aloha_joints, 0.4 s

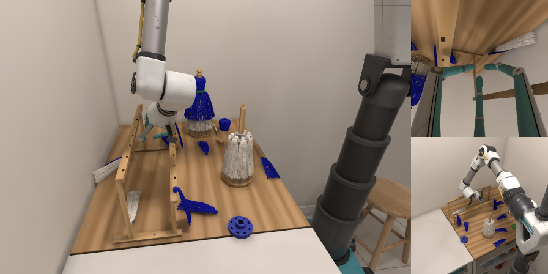R joints 3 103 -67 97 -112 63 -76, 4 -728 139, -54 -45 -71, 19 -89 42, 27, tips 0 -21 199, 17 10 200, -17 10 199. Torso joints 534. Base. Camera 683 -514 518, -87 -3 -49, -4 100 1
[0.056, 1.803, -1.176, 1.689, -1.962, 1.104, -1.326, 0.16, 0.000, -0.021, 0.199, 0.017, 0.010, 0.200, -0.017, 0.010, 0.199, 0.534, 0.000, 0.000, 0.000]

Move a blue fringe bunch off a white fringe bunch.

[0.034, 1.733, -1.216, 1.645, -2.166, 1.053, -1.013, 0.16, 0.000, -0.020, 0.199, 0.017, 0.010, 0.199, -0.017, 0.009, 0.199, 0.534, 0.000, 0.000, 0.000]
